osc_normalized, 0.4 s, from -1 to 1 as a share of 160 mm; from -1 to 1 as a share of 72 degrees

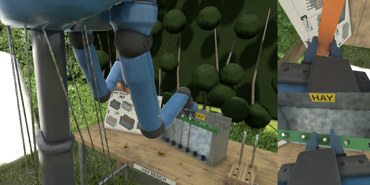R 653 0 250, 65 24 -72, 35 -94 0, 30. L 503 493 317, 24 16 -96, -96 -8 -25, 30. Base. Camera -283 -752 687, 57 78 -26, 81 -58 3

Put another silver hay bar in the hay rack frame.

[0.110, -0.383, 0.231, 0.000, 0.000, -0.078, 0.37, 0.000, 0.000, 0.000, 0.000, 0.000, 0.000, 1.00, 0.000, 0.000, 0.000]
